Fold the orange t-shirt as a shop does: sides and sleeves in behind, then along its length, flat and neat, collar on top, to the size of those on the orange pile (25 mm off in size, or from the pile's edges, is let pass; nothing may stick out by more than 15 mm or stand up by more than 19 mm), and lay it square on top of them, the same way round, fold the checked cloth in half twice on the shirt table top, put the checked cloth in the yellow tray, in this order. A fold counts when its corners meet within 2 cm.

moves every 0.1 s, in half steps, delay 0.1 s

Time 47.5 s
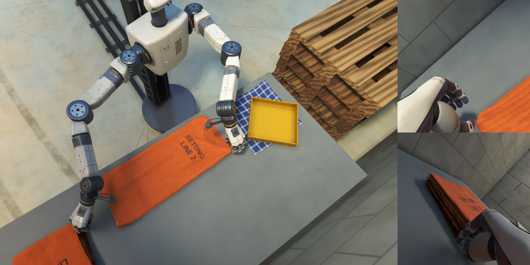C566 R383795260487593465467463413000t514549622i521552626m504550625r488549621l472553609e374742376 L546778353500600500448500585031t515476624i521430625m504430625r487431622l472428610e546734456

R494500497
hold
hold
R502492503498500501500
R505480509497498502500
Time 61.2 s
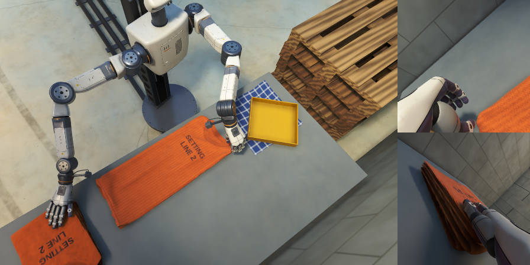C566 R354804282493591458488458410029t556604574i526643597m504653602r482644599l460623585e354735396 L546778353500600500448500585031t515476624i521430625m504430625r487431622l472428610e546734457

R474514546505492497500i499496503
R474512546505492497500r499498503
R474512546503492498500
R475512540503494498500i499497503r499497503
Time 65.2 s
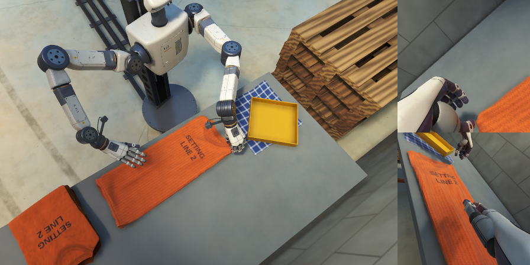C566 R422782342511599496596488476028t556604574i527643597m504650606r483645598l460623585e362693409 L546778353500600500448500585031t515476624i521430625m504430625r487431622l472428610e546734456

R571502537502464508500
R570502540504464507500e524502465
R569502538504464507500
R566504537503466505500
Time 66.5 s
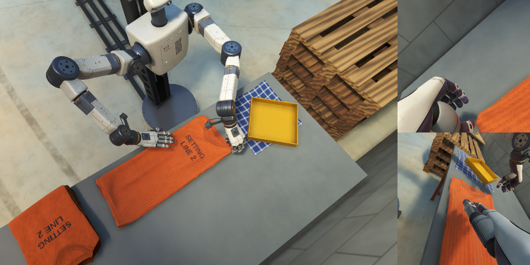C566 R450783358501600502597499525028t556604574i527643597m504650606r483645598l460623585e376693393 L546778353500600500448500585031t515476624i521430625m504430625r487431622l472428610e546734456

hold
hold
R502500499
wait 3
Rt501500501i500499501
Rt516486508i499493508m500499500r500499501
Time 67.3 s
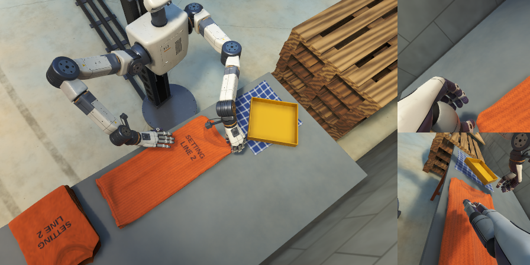C566 R450784358501600502597499525028t556604574i527643597m504650606r483645598l460623585e376693393 L546778353500600500448500585031t515476624i521430625m504430625r487431622l472428610e546734457

Rt522459526i497481518m500490508r501492508l502498503
Rt506429542i495472522m500473516r503483515l504495507
Rt467410543i496471518m500463514r504471519l508488513
Rt445421527i497480511m500471509r504471516l511482516
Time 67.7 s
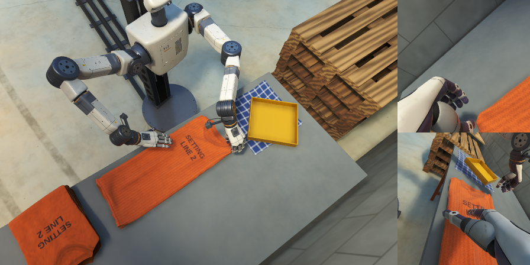C566 R450784358501600502597499525056t575555607i523622616m504631621r485633609l462620589e376693393 L546778353500600500448500585031t515476624i521430625m504430625r487431622l472428610e546734457

Rt452454510i499489505r502480509l508487510
Rt475475498m500494500r501490504l504494505
Rt489489497l501499501
Rt493494498l501499501
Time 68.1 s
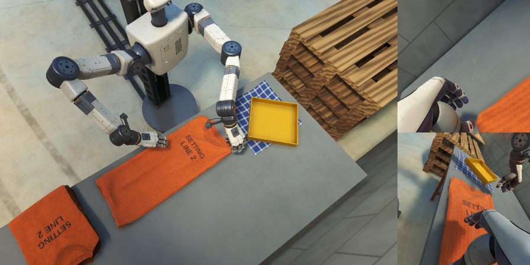C566 R450784358501600502597499525096t521492624i521606624m504608626r487608621l471605601e376693393 L546778353500600500448500585031t515476624i521430625m504430625r487431622l472428610e546734457

R502500499l501499501 L504500502 B500500499
R506500499500498500500 L506500503500498500500 B500500497
R509500499 L510500506 B500500495
R512500500500498500500 L512500509500498500500 B500500494
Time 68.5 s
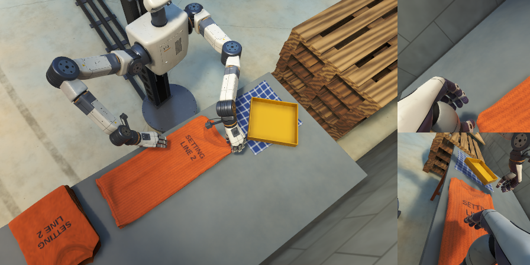C566 R450783358501600502597499525096t515488623i521606624m504606625r488607622l472604602e376693393 L546778353500600500447500585031t515476624i521430625m504430625r487431622l472428610e546734456

R516500500500496500500 L517500513500496500500 B500500493
R522500501 L521500516500496500500 B500500491
R523500500500496500500 L524500516500496500500 B500500489
R526500501500494500500 L526500517500494500500 B500500487
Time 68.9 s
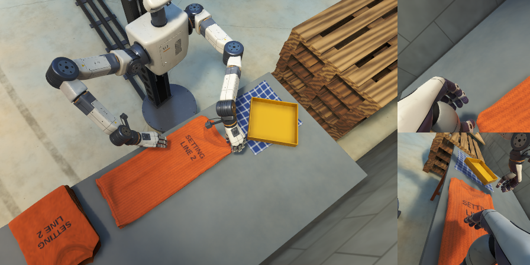C566 R450783358501600502597499525096t515488623i521606624m504606625r488607622l472604602e375693393 L546778353500600500448500585031t515476624i521430625m504430625r487431622l472428610e548734456

R529500502500494500500 L530500519500494500500 B500500486
R531500501500494500500 L534500522500494500500 B500500485
R535500500500492500500 L538500524500494500500 B500500484
R538500501500492500500 L539500526500492500500 B500500482
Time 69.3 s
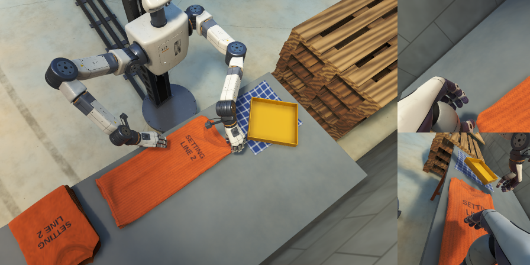C566 R450783358501600502597499525096t515488623i521606624m504606625r488607622l472604602e374694393 L546778353500600500448501585031t515476624i521430625m504430625r487431622l472428610e552735456

R539500500500492500500 L540500528500492500500 B500500481
R541500499500492500500 L542500528500492500500e532494523 B500500480
R542500501500492500500 L546500531500490500500e533492525 B500500479
R545500501500492500500 L547500533500490500500 B500500478
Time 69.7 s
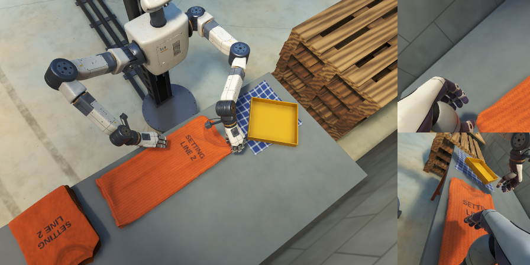C566 R450783358500600502597499525096t515488623i521606624m504607625r488607622l472604602e374694392 L546778353500600499448501585031t515476624i521430625m504430625r487431622l472428610e556734455

R548500502500490500500 L548502534500490500500 B500500478
R549500501500490500500 L550500533501490502500 B500500478
R549500501499490498500 L551500535501490502500 B500500477
R549500501499490498500 L552500537500490500500 B500500476
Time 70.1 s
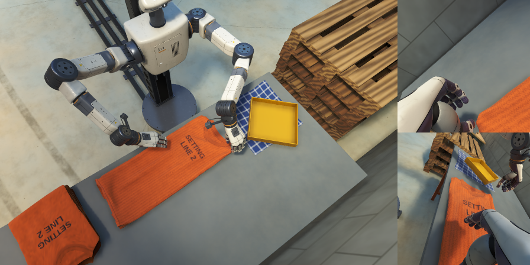C566 R450783358500600502597499525096t515488623i521606624m504607625r488607622l472604602e374694392 L546778353500600500447500585031t515476624i521430625m504430625r487431622l472428610e560734454

R550500503500490500500 L552500537500490500500e535494532 B500500475
R552498502500490500500 L552500537500490500500 B500500475
R552498502500490500500 L554500536502490499500 B500500475
R551500500500488500500 L554500536502490499500 B500500475
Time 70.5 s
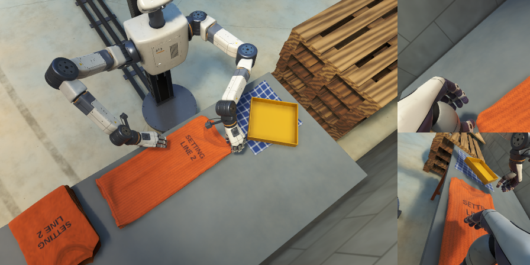C566 R450783358500600502597499525096t515488623i521606624m504607625r488607622l472604602e374694393 L546778353500600499448501585031t515476624i521430625m504430625r487431622l472428610e564734452

R551502500500490500500 L551500535500490500500 B500500476
R551502500502490499500 L552500537500490500500 B500500476
R551500500499490498500 L552500537500490500500 B500500476
R549500501499490498500 L551500535500490500500e531496533 B500500477
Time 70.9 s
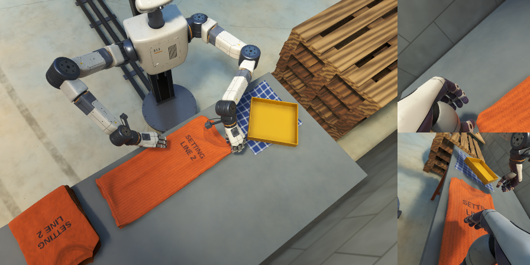C566 R450784358500600502597499525096t515488623i521606624m504607625r488607622l472604602e375694394 L546778353501600500448501585031t515476624i521430625m504430625r487431622l472428610e568734450

R548500502500490500500 L550500533500490500500e531492537 B500500477
R546500503500490500500 L547500533500490500500 B500500478
R545500501500490500500 L547500533501490502500 B500500478
R542498501500492500500 L545498529500492500500 B500500479
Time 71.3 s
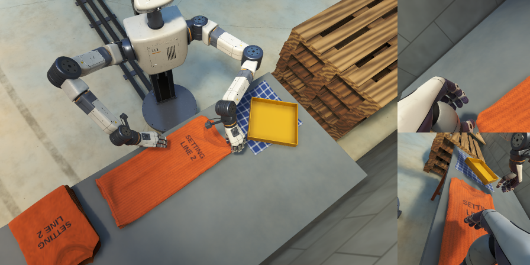C566 R450784358501600502597499525096t515488623i521606624m504607625r488607622l472604602e376695395 L546778353500600500447501585031t515476624i521430625m504430625r487431622l472428610e571734449

R542500501500492500500 L542500528500492500500 B500500481
R539500500500492500500 L539502526500492500500 B500500482
R535500500500492500500 L538500524500492500500 B500500483
R532500500500494500500e520508486 L535500524502494499500 B500500484
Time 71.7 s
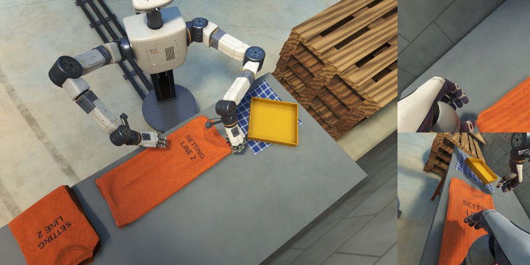C566 R450783358500600502597499525096t515488623i521606624m504607625r488607622l472604602e377695396 L546778353500600499447501585031t515476624i521430625m504430625r487431622l472428610e573734448

R531500501500494500500e512512486 L531500521502494499500 B500500485
R528500500500494500500e508514486 L528500520500494500500 B500500487
R526500501e506516487 L525500518 B500500488
R522500501500496500500e503516489 L524500516500496500500 B500500490
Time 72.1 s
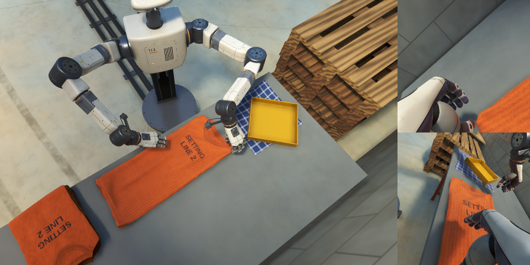C566 R450783358500600502597499525096t515488623i521606624m504607625r488607622l472604602e375697396 L546778353501600500447501585031t515476624i521430625m504430625r487431622l472428610e575734447

R519500500e502514492 L519500512500496500500 B500500491
R514500501499496498500e502512492 L515500510500496500500 B500500493
R512500500e503510494 L511500507 B500500494
R509500499500498500500e502506496 L510500506 B500500496
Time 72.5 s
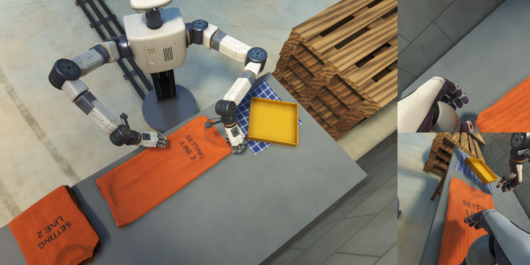C566 R450783358501600502597499525096t515488623i521606624m504607625r488607622l472604602e373700397 L546778353500600500448501585031t515476624i521430625m504430625r487431622l472428610e576734447

L506500503 B500500497
hold
hold
R500500500 L500500500500498500500
hold
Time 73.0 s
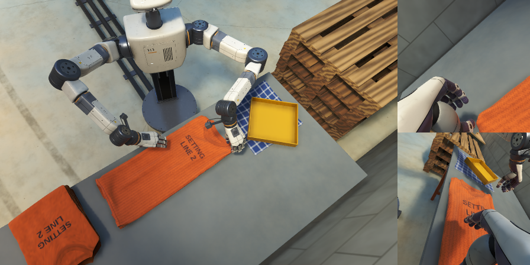C566 R450783358501600502597499525096t515488623i521606624m504607625r488607622l472604602e373701397 L546778353500600500448501585031t515476624i521430625m504430625r487431622l472428610e576734446

hold
R500490500
R500476500
R501460502e490490511
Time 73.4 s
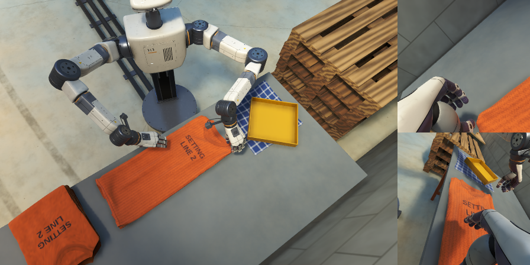C566 R450783358501600502597499525096t515488623i521606624m504607625r488607622l472604602e373701397 L546778353500600500447501585031t515476624i521430625m504430625r487431622l472428610e576734446

R501448502498500501500e484492512
R499434503e481488516
R500424500498500501500e483486515
R501428502e488486514
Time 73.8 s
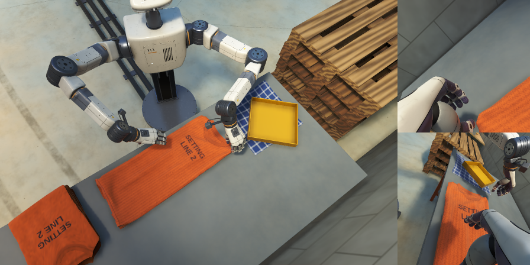C566 R450773358500600501597499525096t515488623i521606624m504607625r488607622l472604602e370698399 L546778353500600500447501585031t515476624i521430625m504430625r487431622l472428610e576734446

R501438502
R501456502500500500500
R500468500
R500484500
